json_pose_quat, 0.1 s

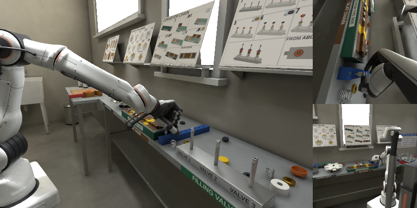R 638 -353 47, 50 -50 -71, 77 64 9, 8, tips 25 45 155, 25 88 156, 8 62 105, -14 57 94, -30 55 84. Base. Camera 22 -755 364, 73 64 -25, 66 -75 1
{"arm": {"position": [0.638, -0.353, 0.047], "rotation": [0.363, 0.408, 0.829, -0.123], "gripper": 0.008, "thumb": [0.025, 0.045, 0.155], "index": [0.025, 0.088, 0.156], "middle": [0.008, 0.062, 0.105], "ring": [-0.014, 0.057, 0.094], "little": [-0.030, 0.055, 0.084]}, "base": [0.000, 0.000, 0.000]}

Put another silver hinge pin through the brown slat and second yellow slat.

{"arm": {"gripper": 0.001, "thumb": [0.024, 0.050, 0.155], "index": [0.025, 0.083, 0.156], "middle": [0.009, 0.062, 0.105], "little": [-0.030, 0.056, 0.084]}}
